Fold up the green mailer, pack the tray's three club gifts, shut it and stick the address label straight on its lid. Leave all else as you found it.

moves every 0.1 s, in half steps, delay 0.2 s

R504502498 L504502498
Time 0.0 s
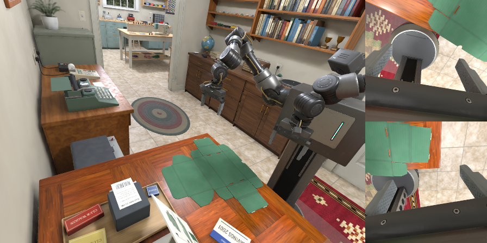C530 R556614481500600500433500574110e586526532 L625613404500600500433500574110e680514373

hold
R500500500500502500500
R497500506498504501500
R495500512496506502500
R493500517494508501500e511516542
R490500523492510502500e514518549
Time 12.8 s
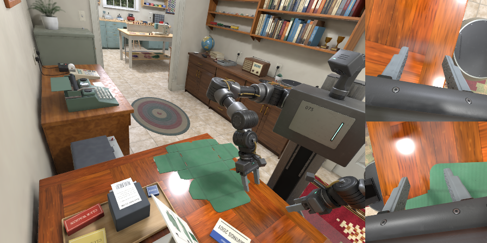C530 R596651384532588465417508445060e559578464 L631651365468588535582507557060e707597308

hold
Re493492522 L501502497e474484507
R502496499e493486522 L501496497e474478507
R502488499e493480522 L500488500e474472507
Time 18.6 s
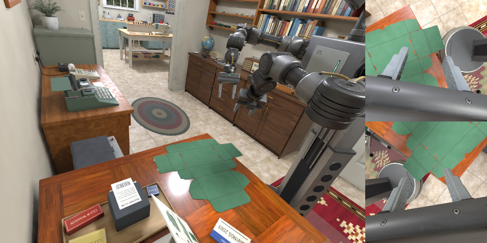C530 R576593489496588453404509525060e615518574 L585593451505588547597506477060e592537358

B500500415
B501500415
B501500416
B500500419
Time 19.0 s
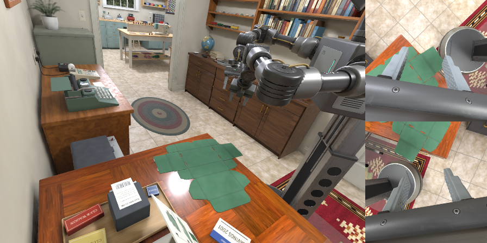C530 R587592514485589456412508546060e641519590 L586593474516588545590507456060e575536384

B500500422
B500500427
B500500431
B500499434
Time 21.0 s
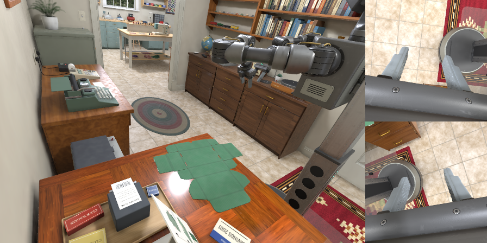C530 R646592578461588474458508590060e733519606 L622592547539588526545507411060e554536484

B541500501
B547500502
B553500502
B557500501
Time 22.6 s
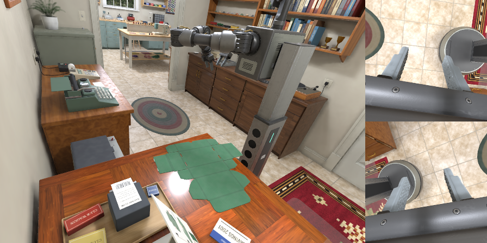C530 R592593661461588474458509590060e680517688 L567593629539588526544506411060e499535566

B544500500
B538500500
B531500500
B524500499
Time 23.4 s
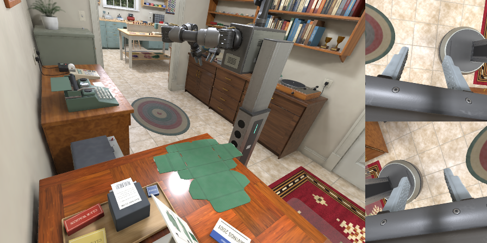C530 R575594686462588473458509590060e663518711 L550594655540588525544505411060e485536590

B504500509
B508500516
B511500522
B514500528
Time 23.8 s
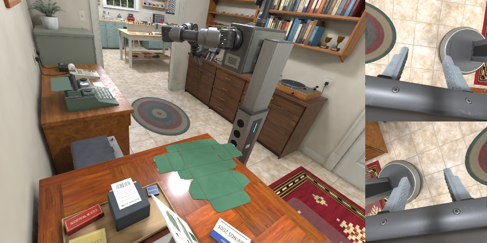C530 R574592684461588474457508590060e658518713 L550592653539588527546507412060e483536588

R498498496 B517500534
B519501539
B522501544
B525501549
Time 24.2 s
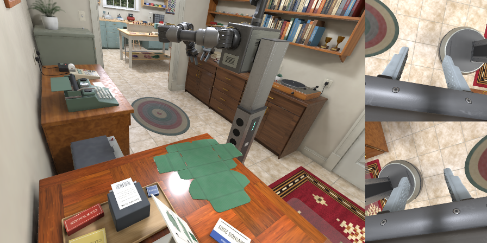C530 R559592685464588470449508586060e640518720 L538593651536588530553506416060e478536579

L496502500 B528501553
B530502558
R498500496 B532502562
B533502566
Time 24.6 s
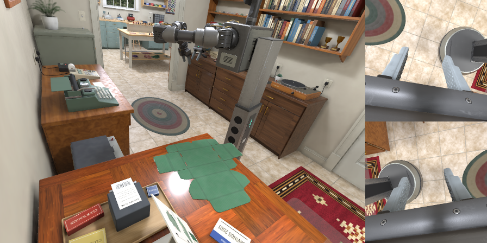C530 R536593682469588465437508577060e609518729 L520593645532588535565506425060e471536564

B535502570
B537503573
B539503576
B541503579
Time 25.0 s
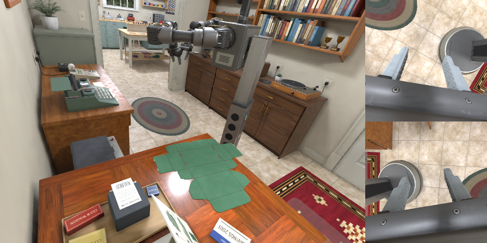C530 R510593673475588460425508565060e579518732 L501593634525588540577506437060e467536549

B542503579
B543504583
B544504585
B544504584
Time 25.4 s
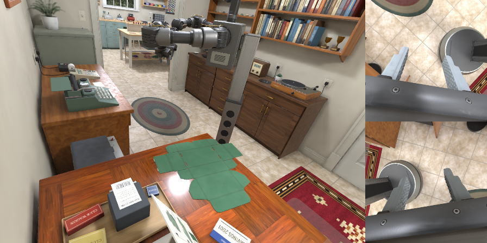C530 R474593652487588455410509543060e518518725 L475593612514588545591506459060e465536517

B544504584
B544504586
B545504587
R501498497 L501500497 B545504586
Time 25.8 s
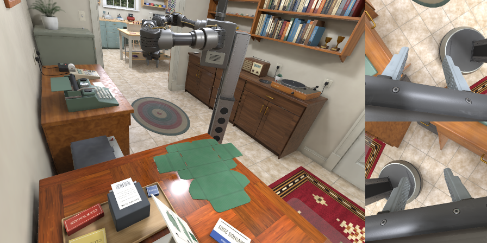C530 R448593627497588453403509522060e481518711 L458593589504588547598506481060e468536497

B545504587
B544504585
B544504584
B543504582
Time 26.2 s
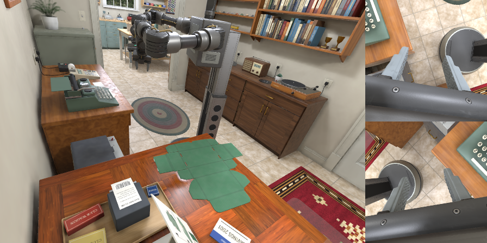C530 R426593591509588454400509496060e436518682 L446593557491588546600506507060e480536471

B542504580
B540504577
B539504575
B538503572
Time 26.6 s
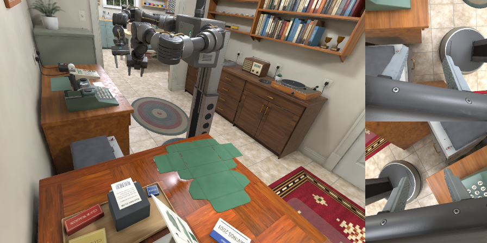C530 R414593549522588458405509469060e395518634 L442593521479588542594506534060e501536446

B536503568
R501500502 B533503565
B532503561
B530503554
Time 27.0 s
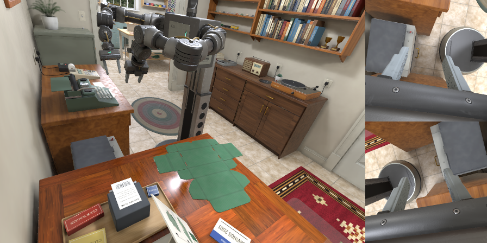C530 R413593514530588464414509449060e377518594 L446593493470588537584506554060e520536433

L501498502 B527502551
B524502545
B522502540
R500498504 L500498504 B521502537
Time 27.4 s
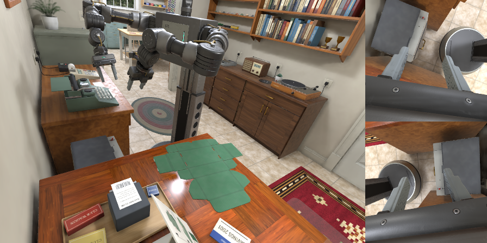C530 R418593487536588470424509435060e368518561 L454593473464588531574506567060e535536426

B518502530
B514501524
B511501520
B509501516
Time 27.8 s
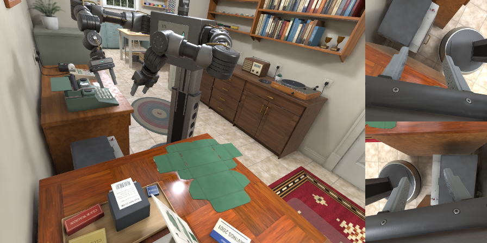C530 R423593470539588474432509427060e366518540 L461593460461588527566506575060e546536423

R498498505 L500498504 B506501512
B503501507
hold
hold
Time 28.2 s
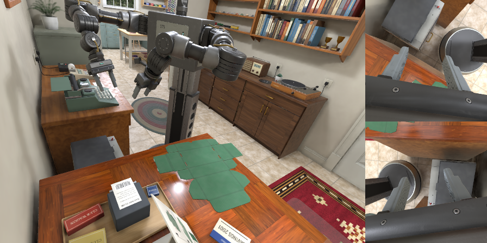C530 R424593464540588476435508425060e365518533 L463593455460588525563506578060e549536421

R501498502
hold
hold
hold
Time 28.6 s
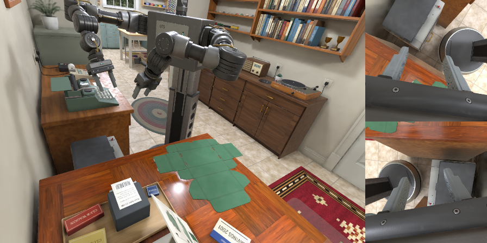C530 R425592465540588475435508424060e365518533 L463593455460588525563506578060e549536422

hold
hold
B500500500
hold
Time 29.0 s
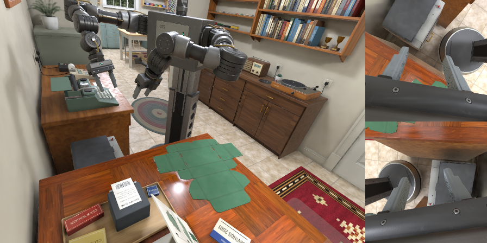C530 R425593464540588476435508424060e365518533 L463593455460588525562506578060e549536422

B501500499
B503500498
B504500496
B505500494
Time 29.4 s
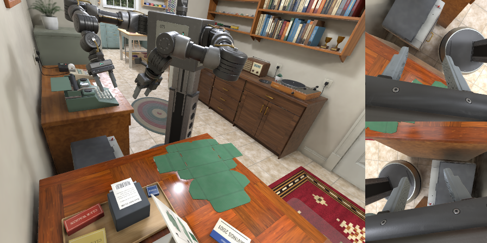C530 R425592464540588476435508424060e365518532 L463593455460588525562506578060e549536421

B505500493
B506500493
B507500493
B508500493
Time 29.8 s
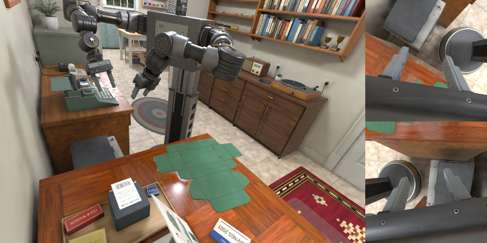C530 R423593463540588475435508425060e364518532 L461593454460588525563506577060e547536420

B508500492
B509500491
B510500491
B511500490
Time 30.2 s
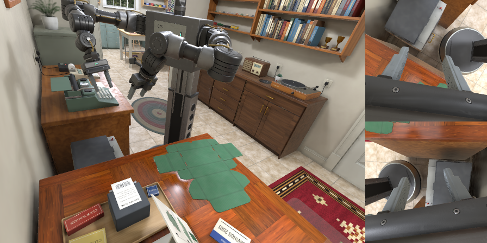C530 R420593462539588475433508426060e361518532 L458593452461588526565506576060e543536416

B510500489
B511500489
B511500490
B511500489
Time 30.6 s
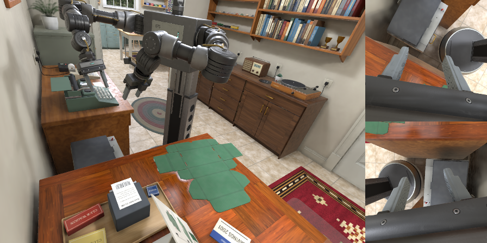C530 R414593460539588474431508428060e358518532 L452593449461588527567506574060e535536411

B511500489
B511500489
B511500489
B510500490
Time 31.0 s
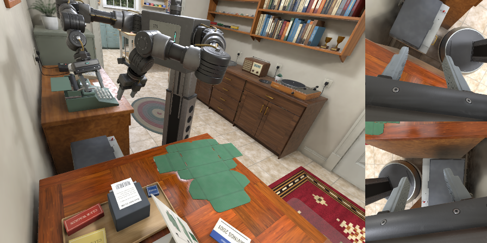C530 R410593459538588473430508429060e355518532 L447593447462588528568506573060e530536407

B510500491
B510500491
B510500491
B508500491
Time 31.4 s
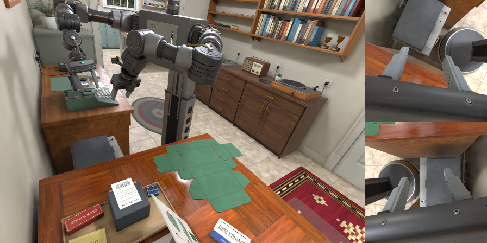C530 R405593458537588472428508431060e352518532 L442593445463588529570506571060e524536403

B508500493
B507500494
B506500495
B505500496
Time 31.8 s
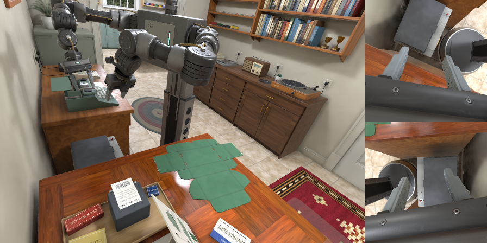C530 R400593457537588471426508433060e349518533 L437593443463588530572506569060e518536399

B505500497
B504500497
B503500498
hold
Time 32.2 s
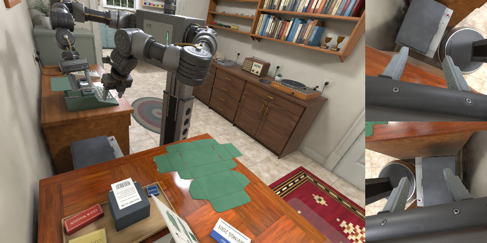C530 R397593457536588470425508434060e347518533 L434593442464588530573506568060e514536397

hold
hold
hold
hold
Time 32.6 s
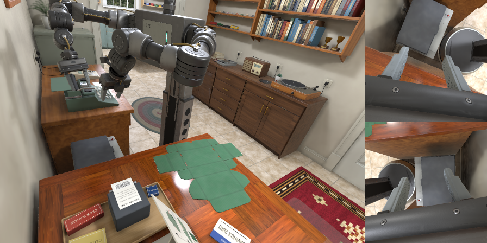C530 R396593457536588470425508434060e347518533 L433593442464588530573506568060e513536397

hold
hold
hold
hold
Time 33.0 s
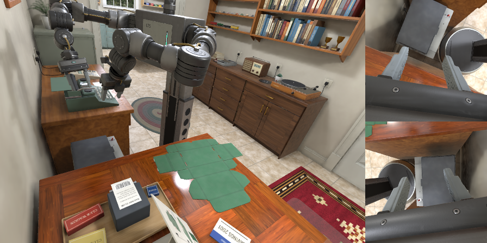C530 R396593456536588470425508434060e347518533 L433593442464588530573506568060e514536397

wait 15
B500500501
B500500503
B500500506
B500500508
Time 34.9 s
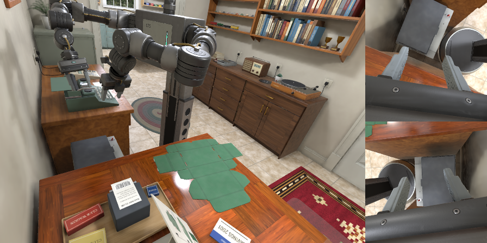C530 R397593456536588470425508434060e347518532 L433593442464588530573506568060e514536397

B500500510
B500500512
B500500513
B500500514
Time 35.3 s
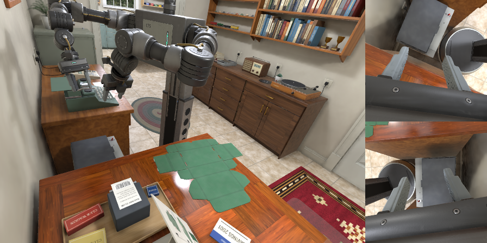C530 R399593454537588471427508432060e347518528 L436593441463588529571506570060e518536397

B500500515
B500500517
B500500517
B500500517
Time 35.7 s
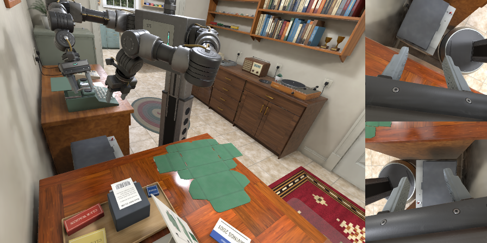C530 R403593450538588473430508429060e348518522 L441593438462588528568506573060e525536399

B500500518
B500500518
B500500517
B500500516
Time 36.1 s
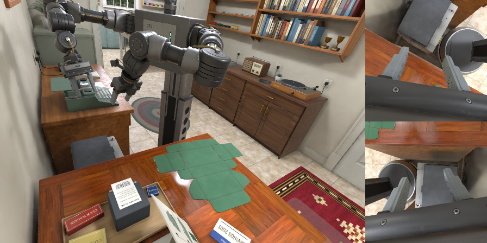C530 R407593446539588475433508426060e349518516 L445593436461588526565506576060e530536400

B500500516
B500500514
B500500513
B500500511
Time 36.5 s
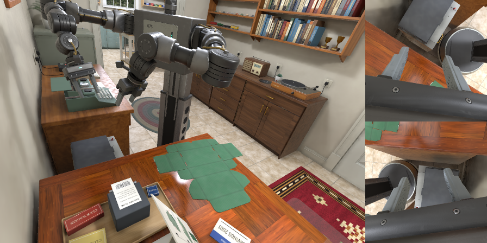C530 R412593442541588477437508423060e351518509 L451593434459588524561506579060e538536402

B500500510
B500500507
B499500505
B499500503
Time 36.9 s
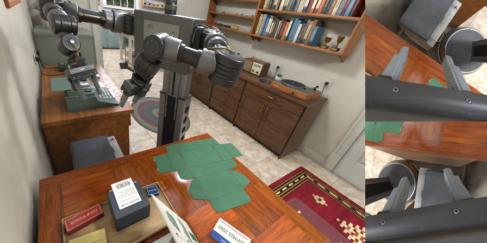C530 R416593439541588478440508421060e352518503 L455593432459588523558506581060e543536404

hold
hold
hold
hold
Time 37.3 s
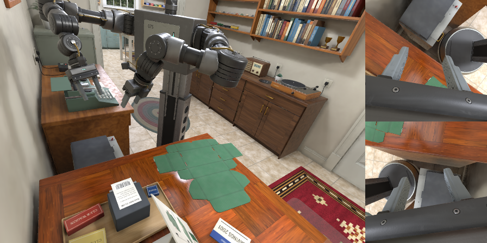C530 R417592438542588478440508420060e353518503 L456593432458588522557506582060e544536404

hold
hold
hold
hold
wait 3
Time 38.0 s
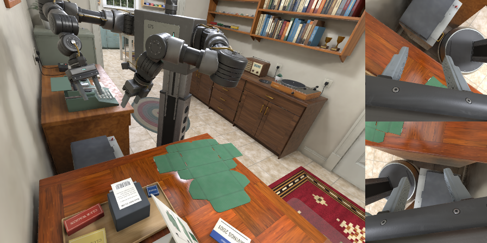C530 R417593438542588478440508420060e353518503 L456593432458588522557506582060e544536404

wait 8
B494500500
B480500500
B466500500
B461500501
B466500501
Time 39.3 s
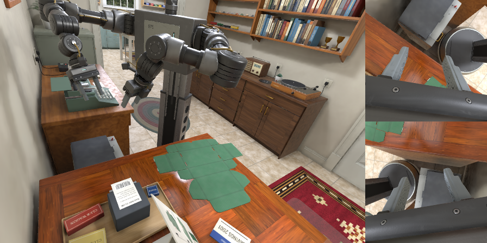C530 R418594442542588479440509420060e356518510 L457594435459588523557505582060e547536411

B479500501
hold
B501500502
B502500503
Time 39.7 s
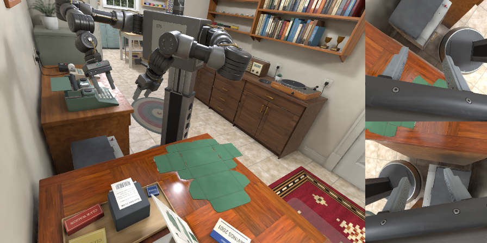C530 R426591456541588477440507420060e361518518 L465591450458588521557508582060e552536420

B501500505
B501500506
B501500508
B501500510
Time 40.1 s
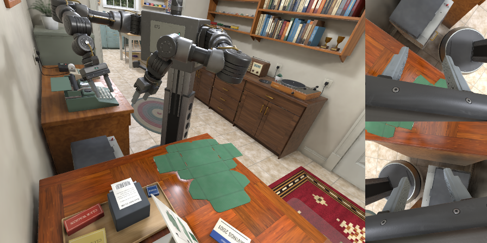C530 R425593451542588479441509420060e361518516 L464593445459588522556506582060e553536419

B501500512
B501500513
B501500514
B501500516
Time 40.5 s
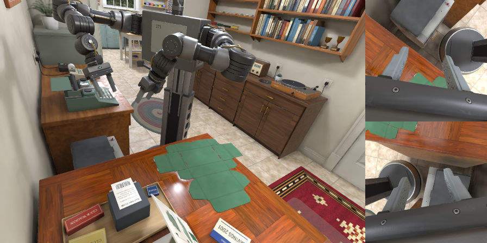C530 R429593450542588480443508418060e362518512 L468593445458588521554506584060e557536421

B502500517
B502500517
B502500517
B501500517
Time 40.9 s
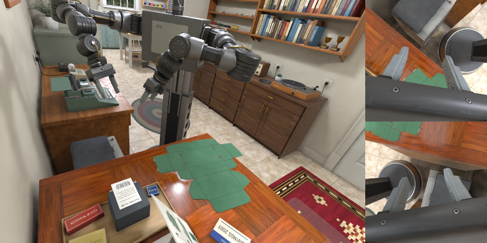C530 R435592446543588482448508415060e365518503 L474592443457588518550507587060e565536423

B501500518
B502500518
B502500518
B501500517
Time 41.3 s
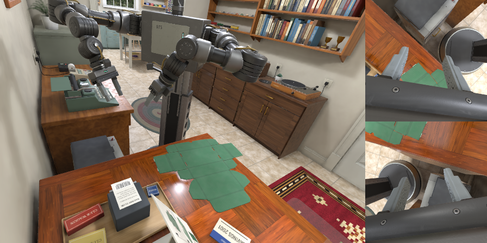C530 R440593442544588484452508412060e368518496 L480593441456588516545506589060e571536426

B501500517
B502500516
B502500516
B501500514
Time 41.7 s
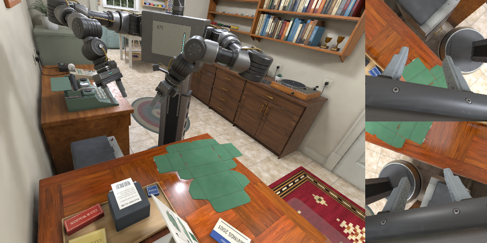C530 R445593438545588486456509410060e370518490 L485593439455588514541506591060e576536429

B501500513
B501500512
B501500510
B501500509
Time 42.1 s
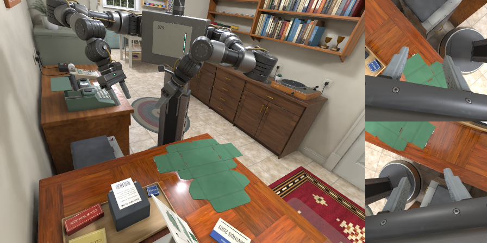C530 R450593436545588488460508409060e373518484 L490593438454588512537506593060e582536431

B501500507
B500500506
B500500504
hold
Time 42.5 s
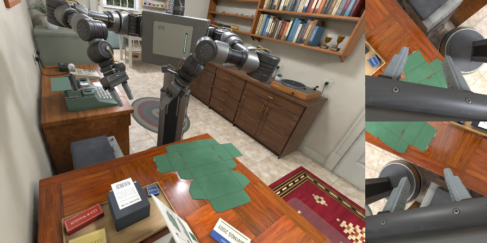C530 R453593434546588490463508408060e375518480 L493593438454588511534506594060e585536433

hold
hold
hold
hold
hold
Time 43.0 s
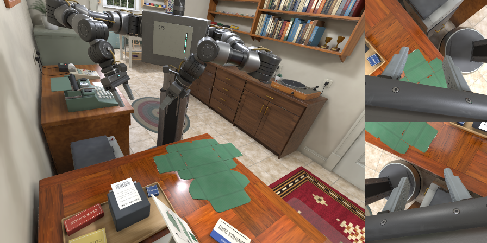C530 R454593434546588490463508407060e375518479 L494593438454588511534506594060e586536434

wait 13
B493500500
B484500500
B481500500
B488500500
